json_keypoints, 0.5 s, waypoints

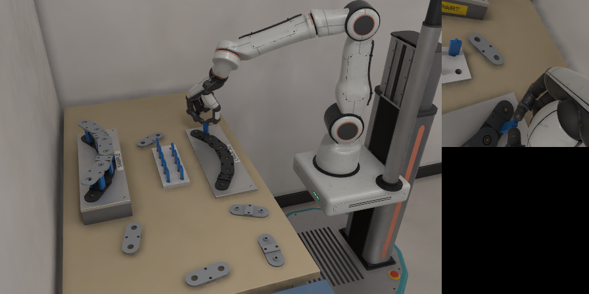R 510 -173 57, -15 11 -98, 62 -77 -17, 4, tips 24 49 155, 25 84 157, 9 64 88, -14 60 80, -31 60 72. Base. Camera 809 1116 828, -22 -81 -55, -96 27 0
{"arm": {"points": [527.5, -185.8, 175.0, 502.4, -164.1, 59.0, 517.2, -182.3, 54.9], "thumb": [23.9, 48.6, 154.6], "index": [25.3, 83.6, 156.8], "middle": [9.0, 63.7, 88.5], "ring": [-14.1, 60.1, 79.8], "little": [-31.2, 59.8, 72.2]}, "base": [0.0, 0.0, 0.000]}

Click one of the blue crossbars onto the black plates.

{"arm": {"points": [525.6, -185.0, 163.0, 501.6, -165.1, 46.7, 514.1, -180.3, 43.2], "thumb": [26.4, 59.1, 150.1], "index": [27.3, 75.1, 152.3], "middle": [9.0, 63.3, 89.2], "ring": [-14.7, 60.8, 79.3], "little": [-30.7, 59.8, 72.1]}, "base": [0.0, 0.3, 0.000]}
